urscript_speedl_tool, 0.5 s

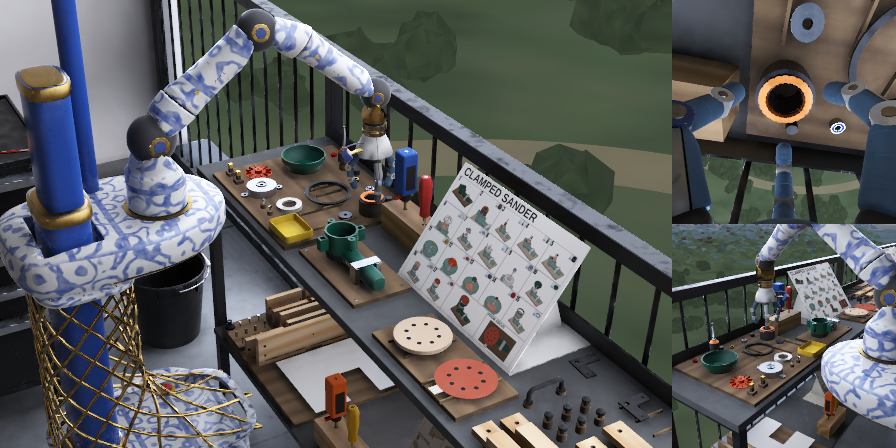R 94 1214 2277, 0 100 0, -17 0 99, 79, tips 0 -48 147, 41 24 146, -41 24 146. Base. Camera 1298, 0 50 86, 100 0 0

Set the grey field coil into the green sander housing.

speedl(in_tool([0.002, 0.001, 0.052, 0.00, 0.00, 0.00]), a=5)
rq_move(112)
set_thumb([0.000, 0.000, 0.000])
set_index([0.000, 0.000, 0.000])
set_middle([0.000, 0.000, 0.000])
set_base([0.000, 0.000, 0.000])
